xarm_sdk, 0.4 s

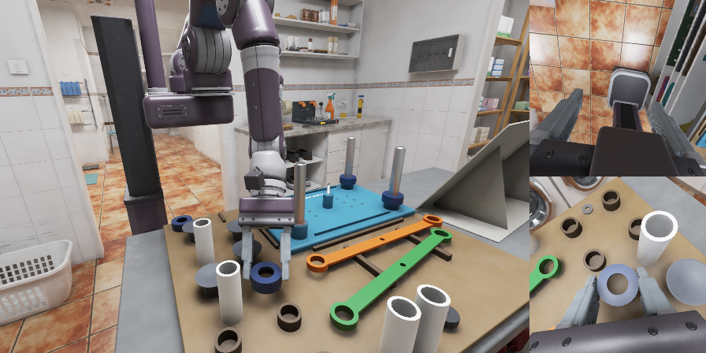R 32 -579 911, -30 -55 -78, -88 47 1, 51. L 438 179 1137, 0 0 -100, 0 -100 0, 94. Base. Camera -108 -884 1192, 40 86 -32, 90 -43 -2
right.set_servo_cartesian([31.7, -578.9, 910.6, 179.5, -39.0, -117.9])
right.set_gripper_position(463)
left.set_servo_cartesian([438.3, 178.9, 1136.9, -179.9, 0.1, 0.0])
left.set_gripper_position(850)
base.move(0.0, 0.0, 0.0)

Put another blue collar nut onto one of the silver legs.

right.set_servo_cartesian([31.3, -577.2, 1007.6, 179.5, -39.1, -118.1])
right.set_gripper_position(374)
left.set_servo_cartesian([438.2, 179.7, 1136.8, -180.0, 0.1, 0.0])
base.move(0.0, 0.2, 0.0)
